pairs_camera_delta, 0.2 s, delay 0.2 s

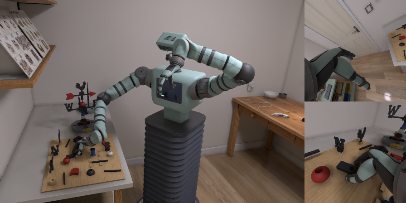R -457 308 1392, -53 84 -8, -59 -30 75, 26, tips 13 12 104, 12 66 105, 5 36 62. L 60 -50 1035, -4 94 35, 61 -25 75, 81, tips 13 10 103, 18 -89 104, 3 -90 105. Base. Camera 807, 4 -94 -34

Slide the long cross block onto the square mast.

R: position x=+0 y=+3 z=+1 grip=-6 thumb thumb_x=+0 thumb_y=+5 thumb_z=+0 index index_x=+0 index_y=-5 index_z=+0 middle middle_x=+0 middle_y=+0 middle_z=+0 | L: position x=+0 y=+0 z=+0 rotation rx=-0.1 ry=+0.0 rz=+0.0
